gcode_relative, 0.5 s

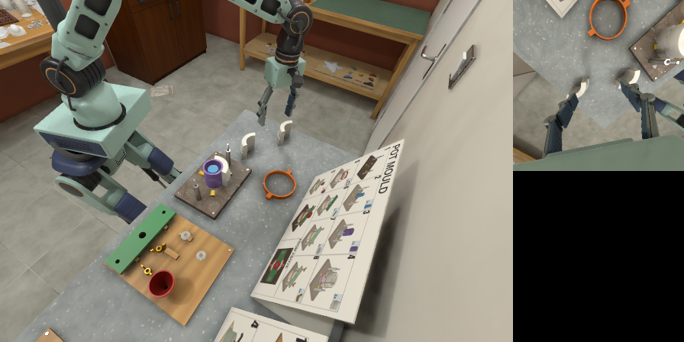R 570 119 993, -3 -3 -100, -72 -69 5, 96. Base. Camera 602 -495 1482, -8 61 -79, 98 20 6

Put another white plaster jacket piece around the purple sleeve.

G91 G1 X27.7 Y44.6 Z-36.2 A1.2 B-1.0 C21.6 S96.3
